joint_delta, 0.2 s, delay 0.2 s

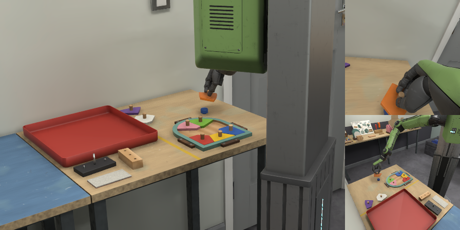R joints -41 75 86 -21 127, 377 -599 85, 36 12 -93, 54 -83 10, 8, tips 14 36 124, 24 58 125, 6 58 125, -10 41 61. Torso joints 786. Base. Camera -421 1236 727, 43 -83 -34, -89 -45 -4

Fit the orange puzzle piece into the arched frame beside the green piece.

R445553468688471492t500503499i500499500m500498499r500500500 B500500500
